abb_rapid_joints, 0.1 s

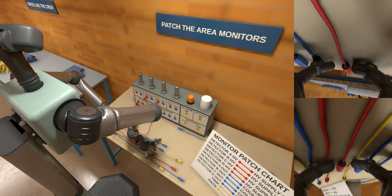R joints 62 14 -130 85 -76 -41 165, 382 -266 4, 20 -54 -82, 96 26 6, 26, tips 0 -23 129, 23 104 128, 0 21 131, -23 102 129. L joints 60 24 -126 88 -74 -51 160, 382 310 5, 24 53 -81, -96 27 -11, 27, tips 0 23 129, 23 -103 129, 0 -21 130, -23 -100 132. Torso joints 926. Base. Camera -61 -646 1071, 56 48 -68, 59 -80 -9
T_ROB_R: MoveAbsJ [61.9,14.2,-130.0,84.5,-76.3,-41.3,165.3], vmax, fine, tool0;
T_ROB_R: g_MoveTo 26.2;
T_ROB_R: Set_thumb [0.0,-22.9,128.7];
T_ROB_R: Set_index [23.0,104.1,127.7];
T_ROB_R: Set_middle [0.0,21.1,131.0];
T_ROB_R: Set_ring [-23.0,102.4,129.3];
T_ROB_L: MoveAbsJ [59.6,23.6,-125.9,88.0,-74.3,-50.7,159.9], vmax, fine, tool0;
T_ROB_L: g_MoveTo 26.6;
T_ROB_L: Set_thumb [0.0,23.2,128.7];
T_ROB_L: Set_index [23.0,-102.6,129.1];
T_ROB_L: Set_middle [0.0,-21.1,130.1];
T_ROB_L: Set_ring [-23.0,-99.7,131.8];
Set_torso [926.0];
Set_base [0.0,0.0,0.0];

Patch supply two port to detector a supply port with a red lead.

T_ROB_R: MoveAbsJ [61.7,13.6,-130.0,83.3,-76.3,-40.3,164.0], vmax, fine, tool0;
T_ROB_R: g_MoveTo 21.4;
T_ROB_R: Set_thumb [0.0,-19.4,128.7];
T_ROB_R: Set_index [23.0,103.1,128.2];
T_ROB_R: Set_middle [0.0,17.6,130.0];
T_ROB_R: Set_ring [-23.0,101.9,130.2];
T_ROB_L: MoveAbsJ [59.4,23.2,-125.9,86.9,-74.0,-49.7,158.8], vmax, fine, tool0;
T_ROB_L: g_MoveTo 23.1;
T_ROB_L: Set_thumb [0.0,19.7,128.7];
T_ROB_L: Set_index [23.0,-102.7,128.1];
T_ROB_L: Set_middle [0.0,-19.1,131.0];
T_ROB_L: Set_ring [-23.0,-103.3,128.4];
Set_torso [925.1];
Set_base [0.2,0.0,0.0];
